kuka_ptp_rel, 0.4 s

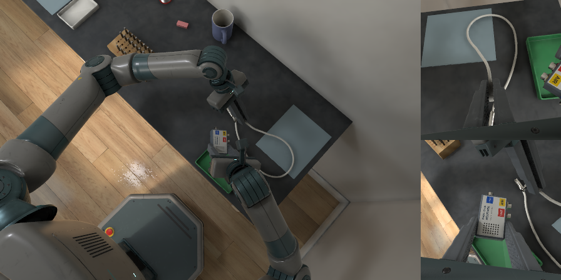R joints 46 22 -45 126 -121 95 37, 516 16 131, 20 54 -82, 67 -69 -29, 49. L joints 59 27 -56 92 80 -81 -34, 652 36 84, 3 -53 -85, -100 -5 0, 9. Torso joints 692. Camera 371 -88 1015, 16 16 -97, 69 -72 0

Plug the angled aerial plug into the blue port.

R: PTP_REL {A1 1.03, A2 -1.50, A3 -0.91, A4 -2.31, A5 -0.84, A6 -0.13, A7 -0.57}
R: GRIP(38.0)
L: PTP_REL {A1 -2.16, A2 5.25, A3 2.58, A4 8.73, A5 -5.70, A6 1.60, A7 17.39}
L: GRIP(0.0)
